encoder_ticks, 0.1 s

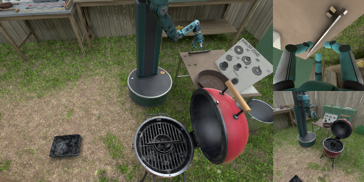R joints -108 31 74 -45 -101 -71, 9 515 602, 2 34 -94, -100 8 0, 38, tips 0 -28 153, 23 13 152, -24 14 153. Torso joints 427. Base. Camera 1112 -417 1465, -62 14 -77, 24 97 -2
815,2397,2896,1538,894,1245,38,0,-28,153,23,13,152,-24,14,153,427,0,0,2048

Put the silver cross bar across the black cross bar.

805,2398,2863,1535,906,1277,38,0,-28,153,23,13,152,-24,14,153,427,0,0,2048
